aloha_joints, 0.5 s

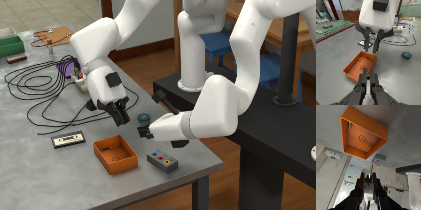R joints 59 30 -53 105 76 71 48, 586 -43 927, 1 71 -71, -96 -19 -20, 16. L joints 70 25 -61 128 111 70 -137, 563 59 917, 31 -87 -38, -95 -31 -6, 7. Camera 1278 1103 1699, -51 -71 -49, -79 61 -4
[1.218, 0.440, -1.073, 2.242, 1.929, 1.225, -2.386, 0.08, 1.037, 0.528, -0.926, 1.838, 1.331, 1.244, 0.831, 0.18]

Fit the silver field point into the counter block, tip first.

[1.468, 0.433, -1.249, 2.178, 1.431, 0.948, -1.947, 0.00, 1.555, 0.197, -1.270, 2.116, 0.850, 0.759, 1.128, 0.53]
